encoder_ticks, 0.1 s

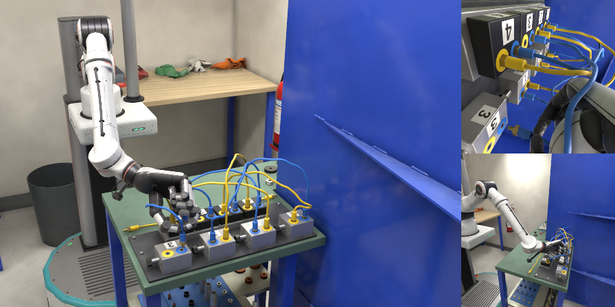R joints 9 54 84 -60 -55 -13, 886 34 120, 88 0 -47, 0 100 0, 0, tips 25 54 155, 26 73 157, 9 64 88, -15 62 79, -32 60 71. Torso joints 590. Base. Camera 1834 -303 787, -82 40 -41, 43 90 2
2155,2658,3000,1361,1419,1903,0,25,54,155,26,73,157,9,64,88,-15,62,79,-32,60,71,590,0,0,2048

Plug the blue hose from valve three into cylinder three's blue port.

2154,2657,3000,1358,1424,1900,0,26,68,148,30,60,149,9,64,89,-15,62,78,-31,60,71,590,0,0,2048
